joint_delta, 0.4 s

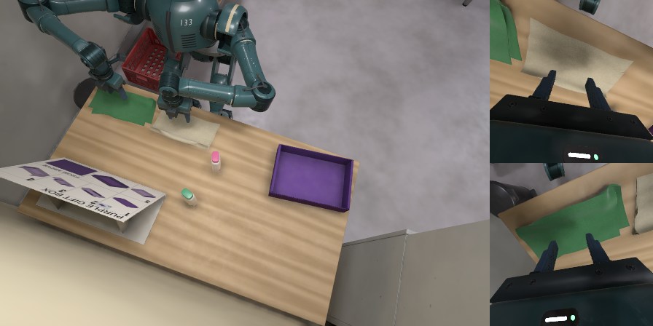R joints 110 40 -98 113 -73 89 -102, 397 -134 900, -1 1 -100, 12 99 1, 54. L joints 94 38 -79 110 -82 101 -100, 409 130 900, 0 -1 -100, -12 99 -1, 57. Torso joints 248. Base. Camera 859 491 1883, -34 -6 -94, -32 94 5

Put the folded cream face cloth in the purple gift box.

R502479494485501495438500 L495517504497497504415500
